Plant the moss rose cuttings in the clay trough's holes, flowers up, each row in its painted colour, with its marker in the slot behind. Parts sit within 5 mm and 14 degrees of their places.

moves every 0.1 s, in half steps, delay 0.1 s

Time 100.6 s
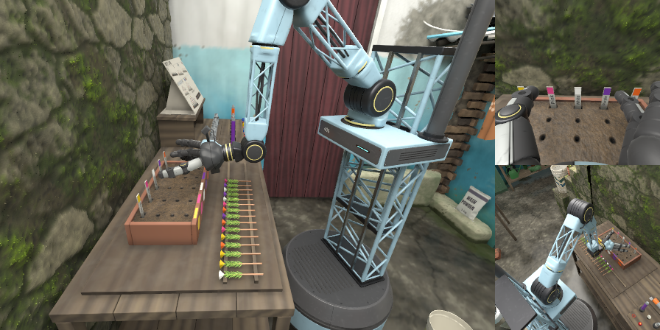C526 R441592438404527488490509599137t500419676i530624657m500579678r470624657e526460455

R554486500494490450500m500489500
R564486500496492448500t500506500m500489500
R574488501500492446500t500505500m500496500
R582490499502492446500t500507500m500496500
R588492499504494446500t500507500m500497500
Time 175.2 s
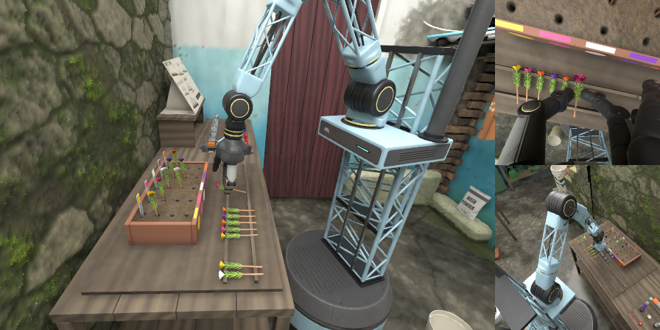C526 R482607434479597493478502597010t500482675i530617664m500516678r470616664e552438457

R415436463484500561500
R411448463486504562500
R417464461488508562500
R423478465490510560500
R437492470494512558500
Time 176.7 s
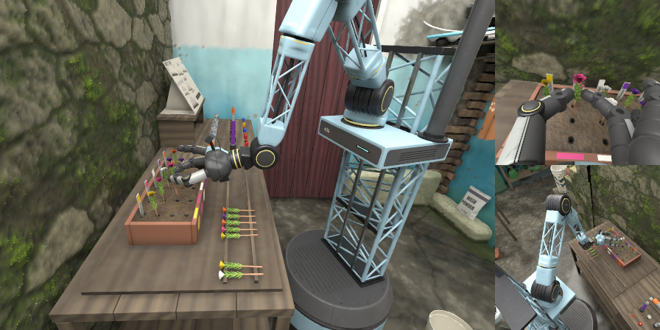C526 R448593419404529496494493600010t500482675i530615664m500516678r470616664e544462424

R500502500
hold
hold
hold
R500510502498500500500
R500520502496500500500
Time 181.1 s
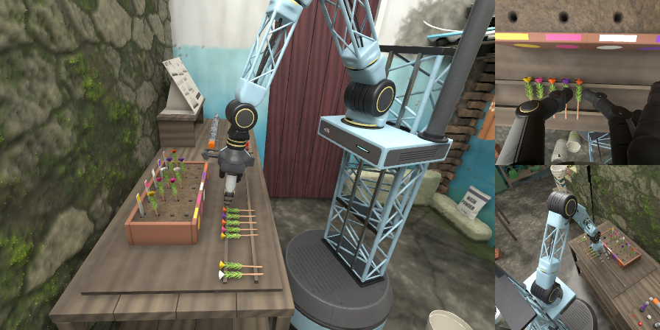C526 R488617427493600495498505600016t500479676i530625657m500519678r470618663e543446450

R506520502509502462500r500507494
R502510500505500478500
Rr500503497
Rr500503497
hold
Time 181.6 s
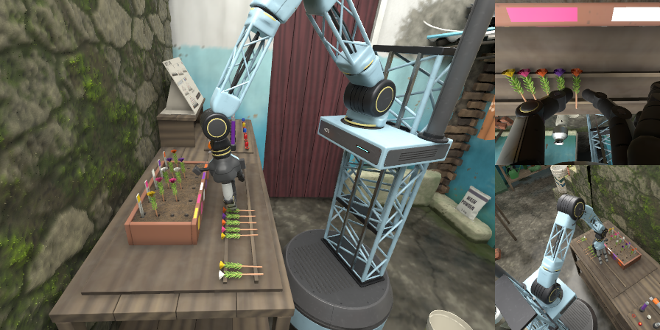C526 R491622428520598502500498600016t500479676i530625657m500519678r470622660e534456447

R498502500500498500500r500503497
R500508504500482498500r500505496e490506508
R502514508498464498500
R502522508498470500500
R502526502500486500500r500501498
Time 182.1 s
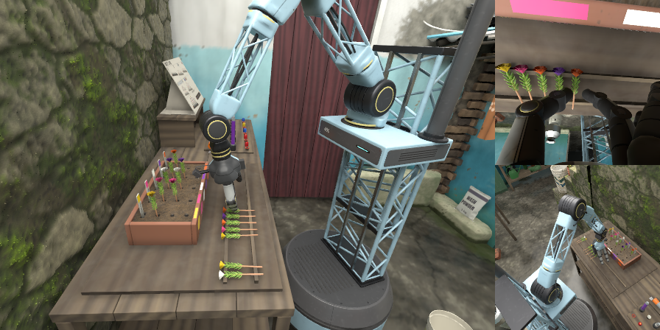C526 R491624429521598505484499599016t500479676i530625657m500519678r470624658e531458449

R500526500
R498520502t500501500m500498499
R500510502t500504500m500495499
Rm500495500r500501500
R500502500t500501500m500499500
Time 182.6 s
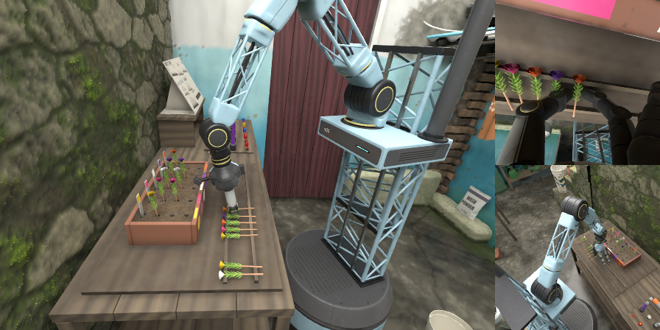C526 R491629429521598506481498598014t500480676i530625657m500517678r470624657e529460447

Ri500497503m500498499r500499502
Rt500502499i500496504m500496498r500493506
Rm500496499r500495504
hold
Ri500498501r500501499
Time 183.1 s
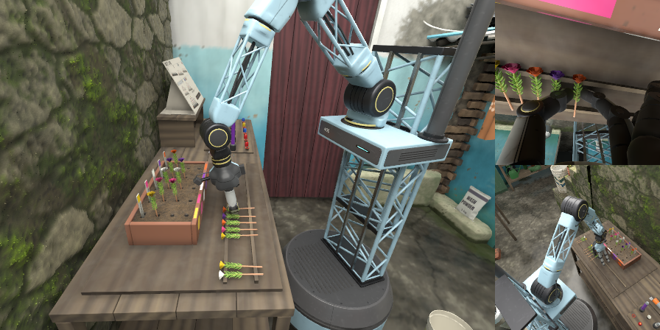C526 R491629429521598505481499598010t500481675i530621660m500515678r470617664e529460447

R500500502m500498499
R498488502i500498501
R494472506500500502500i500496503
R481446519496498514500
R469430537491498528500
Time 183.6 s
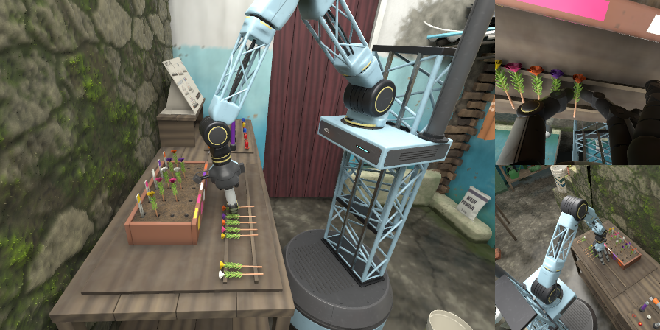C526 R490625430519598505481499598010t500481675i530617663m500515678r470615665e533456450

R454424552487496544500
R444430562484496555500
R436436570486498560500
R431440578488500562500
R427446580490500560500
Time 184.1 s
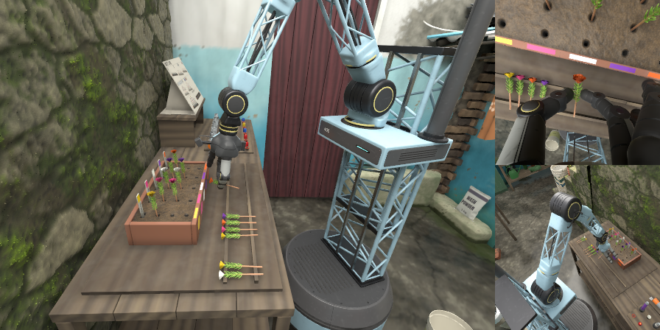C526 R477608443481598494478501598010t500481675i530615664m500515678r470615665e546440463

R425450580492502560500
R427458576494506558500e493498532
R432464568494508558500e475514515
R440474560494508556500e458528505
R446484556496510554500e440542500
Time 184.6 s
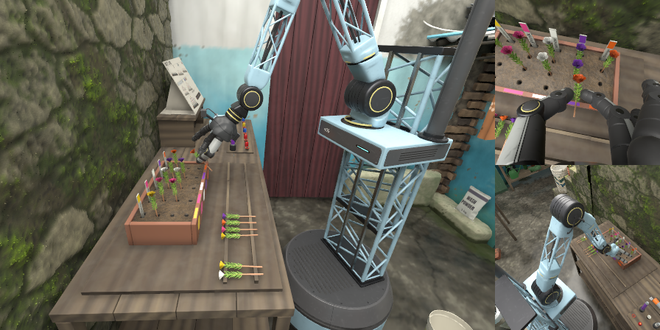C526 R456594464431571489482497598010t500481675i530615664m500515678r470615665e545438476

R454494546496510552500e424558491
R461502537496512550500
R471510529496510546500
R481516519499508536500
R490518512499506524500
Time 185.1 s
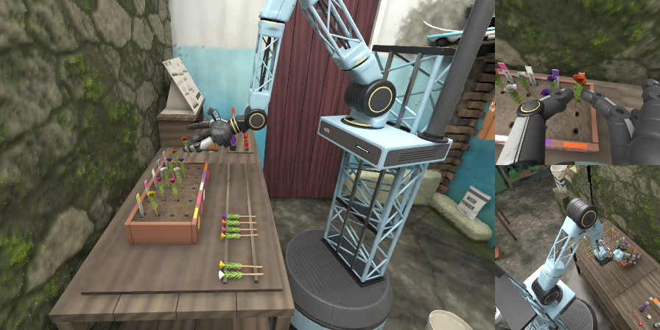C526 R445592475407536495492494599010t500481675i530615664m500515678r470615665e526454474

R496512504
hold
hold
R500512500498500502500
R500522500496500502500
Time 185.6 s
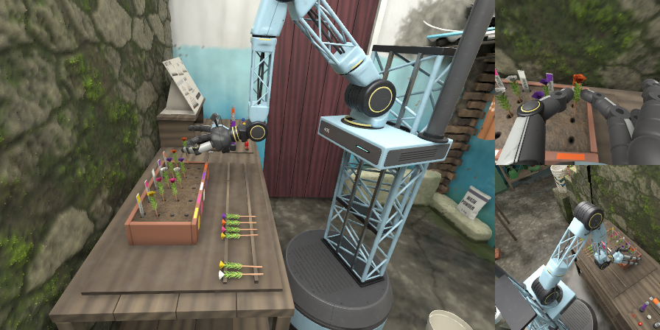C526 R444594476404529496494494600010t500481675i530615664m500515678r470615665e521459473

R500534502
R502538502498500500500
R502542500
R502540500
R502530500
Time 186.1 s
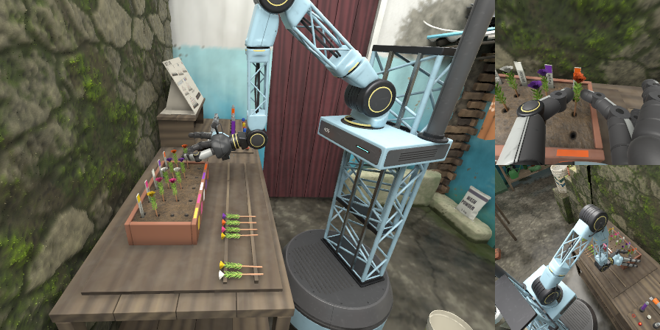C526 R444602476404529496494496600010t500481675i530615664m500515678r470615665e515467473

R502520502
R500510502
hold
hold
hold
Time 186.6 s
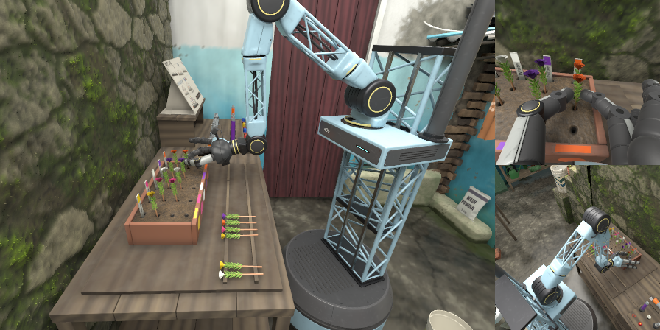C526 R444607476404529496494496600010t500481675i530615664m500515678r470615665e512472473

Rt500501500m500499500r500502498
Rt500501500m500499500r500501500
Rt500499500m500501500
hold
Rt500498500m500502500r500501500
Rt500498500r500497502
Rt500497500m500503500r500498502
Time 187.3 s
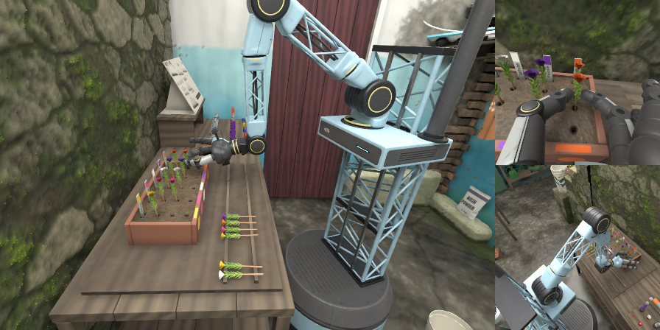C526 R444607476404529496494496600013t500480676i530615664m500516678r470616664e512472473

Ri500504497m500503500r500503497
Ri500506495m500503500r500506495
Ri500507494r500505496
R508498500t500499500i500506495m500502500r500505496
R518492501m500501500r500512490
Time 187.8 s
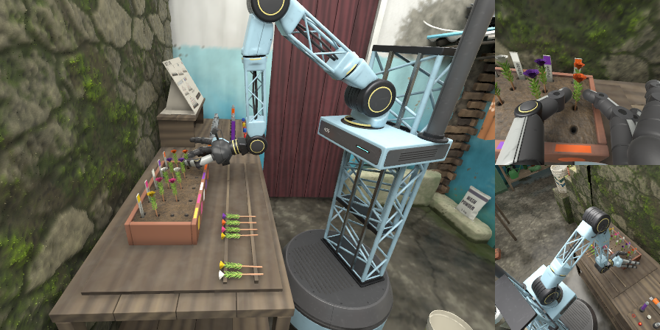C526 R444607476404529496494496600019t500478676i530621660m500520678r470613667e512472473

R530484499500496496500i500503498
R540474497500490488500e536448507
R542472491503482476500r500505496e558424502
R537482477505472464500r500504496e574410507
R533494465509468456500t500502500m500498500r500502498
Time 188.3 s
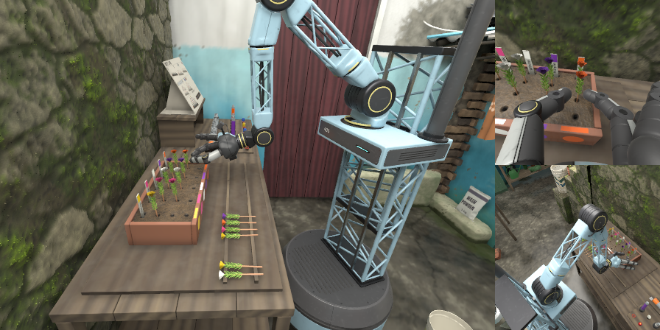C526 R452603475408537489487496599020t500477676i530625657m500521678r470622659e519462474

R540502449514470452500i500499501m500497499
R548504434516472451500t500500501i500499500m500500501e582428489
R555510420518480451500t500501500m500499500e577442465
R557514412520492453500t500502499i500499501m500498499r500497503
R557518404520502453500t500501500i500505496m500499500r500501500
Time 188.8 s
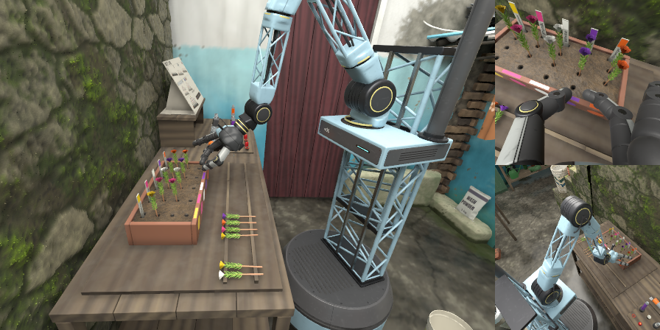C526 R466605458438575477461496592018t500478676i530620661m500519678r470624657e542441469

R559522400518510453500t500501500i500505496
R559526400518516453500
R557530402516522451500
R553534406514526448500
R545540415512530446500e461546459
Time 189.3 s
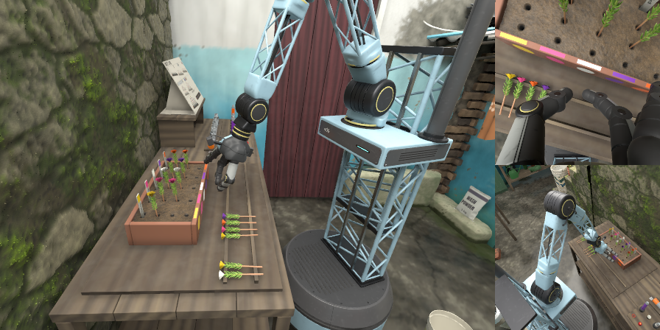C526 R481611436468595493470497595016t500479676i530624657m500519678r470624658e549441454

R539544425510534442500e433562476
R528542443506532444500e420568491
R515534462502524454500
R507524482499516470500
R502512492496508486500
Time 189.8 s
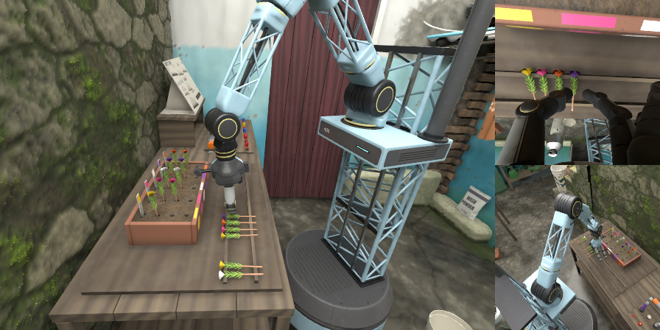C526 R491622419517599504496497600016t500479676i530625657m500519678r470624658e533457447

hold
hold
hold
R502504506500478498500
R506508510500458498500
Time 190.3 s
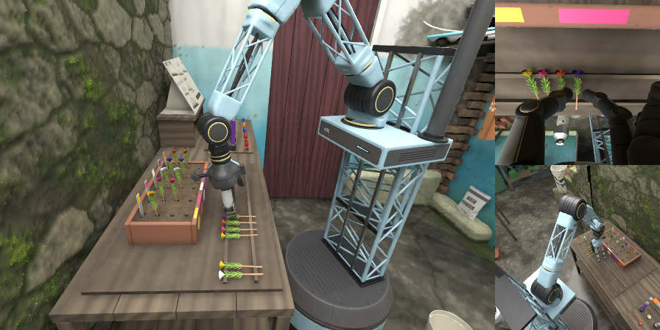C526 R491623419520598502497498600016t500479676i530625657m500519678r470624658e532458448

R506520508500466498500
R504528504500486500500
R500528502
R500518502t500502500m500498500
R500508502t500505500m500495500
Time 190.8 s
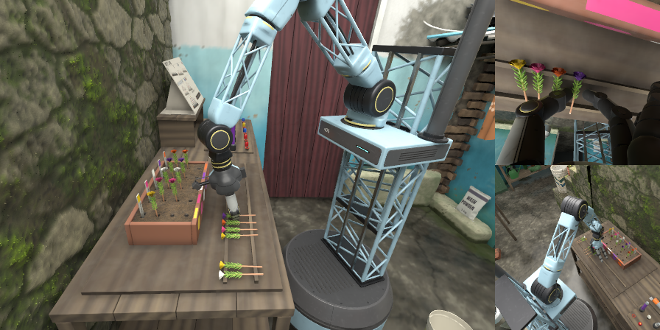C526 R492628421520598506477498597016t500479676i530625657m500519678r470624658e529461447

Rt500502500i500498501m500497499r500499500
Rt500502500i500497503m500497499r500498502
Rt500502499i500495504m500496498r500497502
Ri500494505m500497499
Ri500497503r500499500
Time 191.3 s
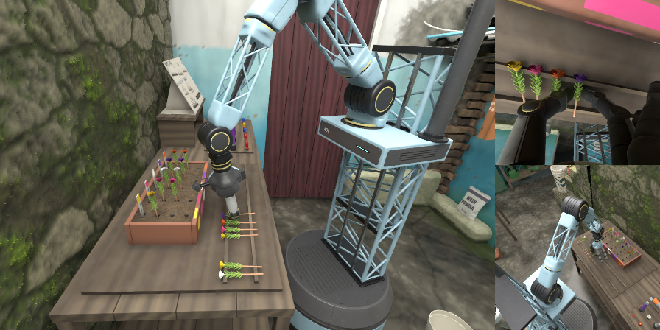C526 R492629421520598506477499597011t500482676i530621660m500516678r470619662e529461447

hold
hold
R500490502500500502500
R498476504496500508500
R492460514487504528500
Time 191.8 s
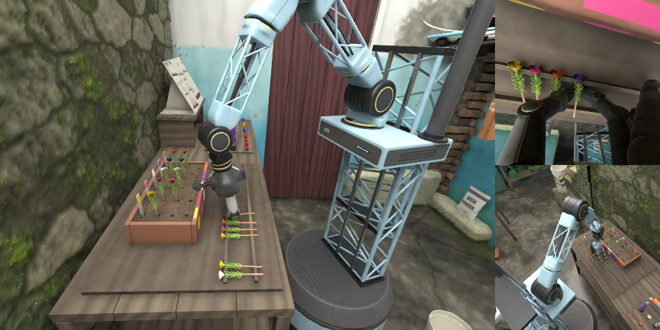C526 R492627421519598506477499597010t500482676i530618663m500516678r470614666e530459448

R483450527481508543500
R471440543476508553500
R456438555476508555500
R442432564478508557500
R434426572480510559500
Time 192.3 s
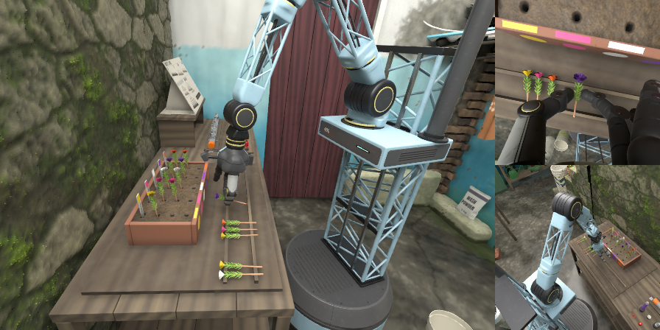C526 R483613430478597488482508598010t500482676i530618663m500516678r470614666e545441463

R431428576484510559500e530468545
R431434576490508560500e517484521
R436446566494508560500
R442458558498510558500
R448472550502512556500
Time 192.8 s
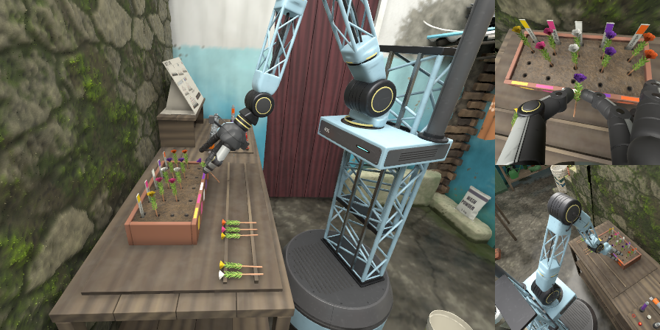C526 R466597447435574481484511598010t500482676i530618663m500516678r470614666e548437470

R459488539508512552500
R469500529512512550500
R479508519512512546500
R490514510513510538500
R496514504509506524500
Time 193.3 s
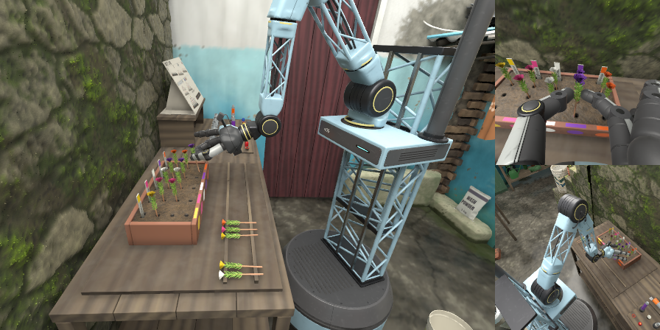C526 R456592457408539492491498600010t500482676i530618663m500515678r470614666e534451459

hold
hold
hold
hold
hold
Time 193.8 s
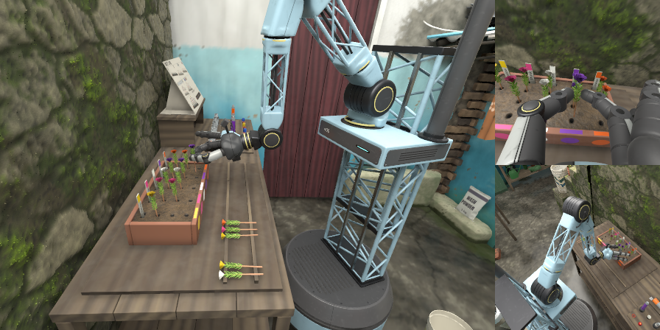C526 R455594458404529496494493600010t500482676i530618663m500515678r470614666e529458453

R502510498
R504520496498502502500
R504532496
R502538498e475540481
R502542502e473544481
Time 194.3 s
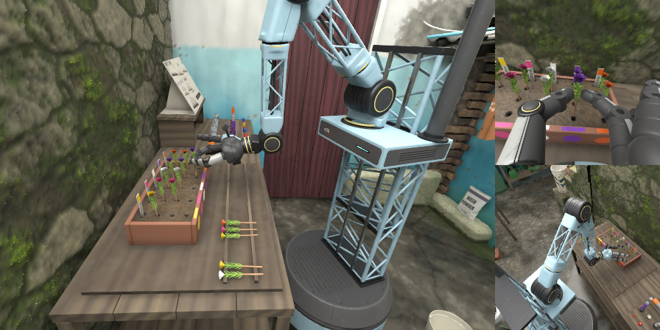C526 R456599457404529497495494600010t500482676i530618663m500515678r470614666e524465450

R502542500
R502532500
R502522500
hold
hold
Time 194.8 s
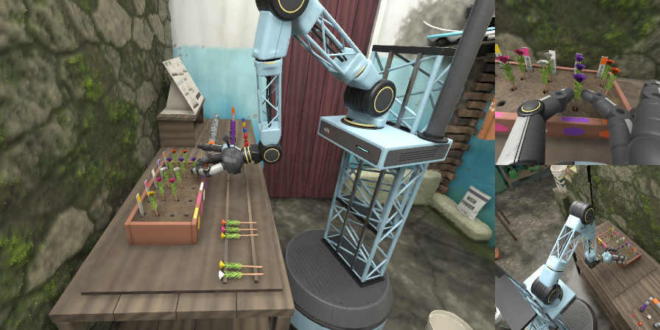C526 R456607457404528497495494600010t500482676i530618663m500515678r470614666e519472448

hold
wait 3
R500498502
hold
hold
hold
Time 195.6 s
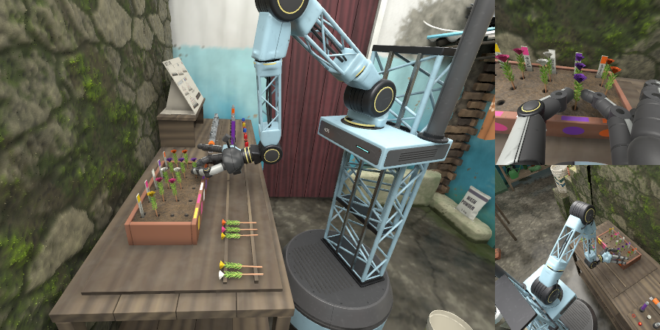C526 R456607458404529497495494600010t500482676i530618663m500515678r470614666e520472448

Ri500501499m500499500r500503498
Rt500499500i500501500m500499500r500501500
Rm500501500
Ri500501499
Rt500499500m500502500r500498501
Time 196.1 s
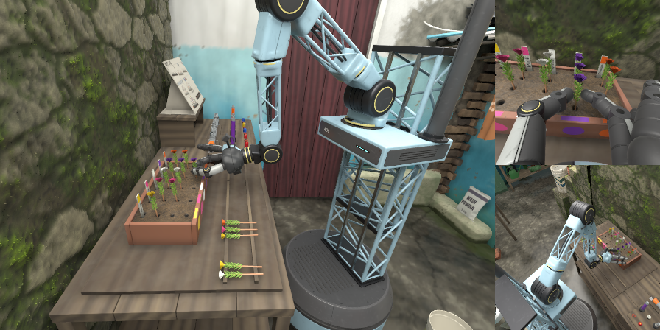C526 R456607458404529497495494600011t500481676i530618663m500516678r470614666e520472448

Rt500498500i500499501r500497502
Rt500497500i500499501m500503500r500497502
Rt500497500i500502498m500503500r500504498
Ri500505496r500509493
Ri500506495m500502500r500511491
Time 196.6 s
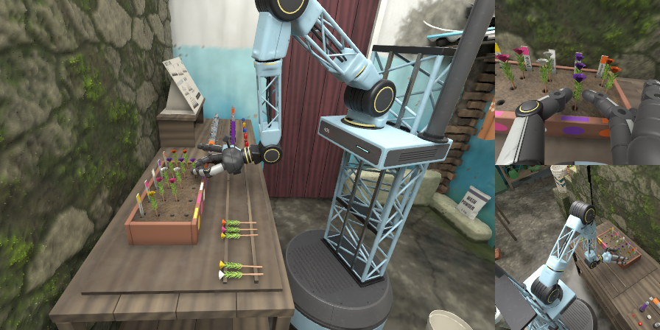C526 R456607458404529497495494600017t500479676i530618663m500519678r470612667e520472448

R506498500t500499500i500505496r500509493
R518494501r500506495
R530484499498498496500i500501499
R538474499494498488500
R538474495491498476500
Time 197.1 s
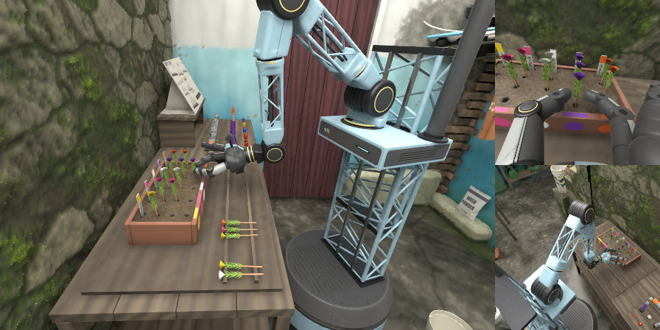C526 R460605457405530496494495600020t500477676i530624658m500521678r470624658e521470448

R533486485487498462500i500502498
R525498473486498453500t500502500i500502498m500498500
R527506461488498452500i500501499m500497499r500499501e566418558
R532510449490496450500t500501500i500502498m500500501r500500499
R534516441492496450500m500499500r500500499
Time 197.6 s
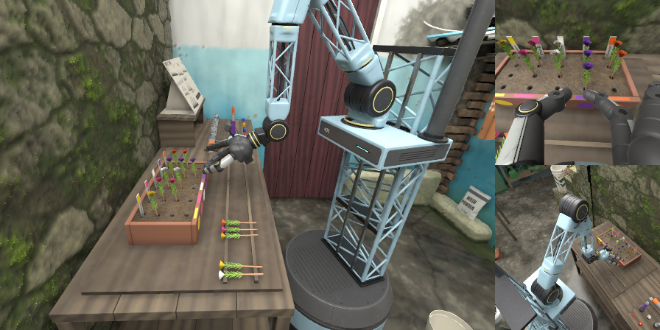C526 R469604451421561489493509599017t500478676i530622659m500519678r470624657e539446463

R538520433496498448500t500502500i500501499m500498500r500498502
R541524425500498448500t500501500i500503497m500499500r500501499
R541528419504496448500
R541530419506496448500i500504496
R537530423508494450500i500504496
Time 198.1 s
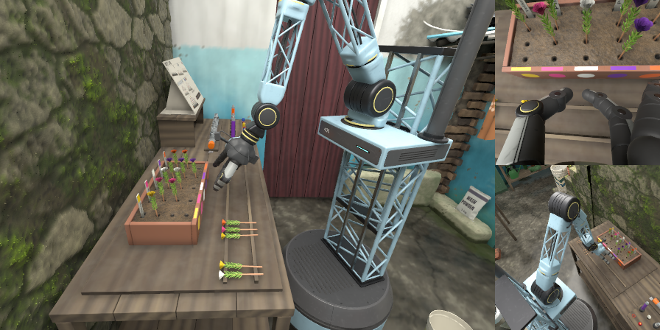C526 R481611432456589487497513599016t500479676i530622660m500519678r470621660e548441456

R532528431510494454500r500503497e509526418
R528528437509494456500i500505496r500503497
R524530443514494452500r500503497e474546445
R522530449516492449500i500503497r500503497e453558458
R515526462516492453500r500503497e447560468
